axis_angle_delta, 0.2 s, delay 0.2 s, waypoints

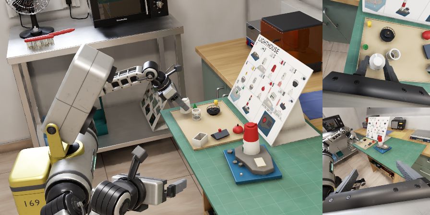R 304 -285 278, 43 80 -42, 89 -46 5, 110. L 421 520 52, 57 6 -82, 11 -99 0, 40. Base. Camera 334 -1180 927, 0 89 -46, 99 -5 -10

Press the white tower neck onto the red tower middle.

right position: 0.0 0.0 0.0
left position: 2.7 -6.1 6.0; rotation: 0.00 -0.01 -1.00 6.3; gripper: 3.0
base: 0.0 0.0 0.0
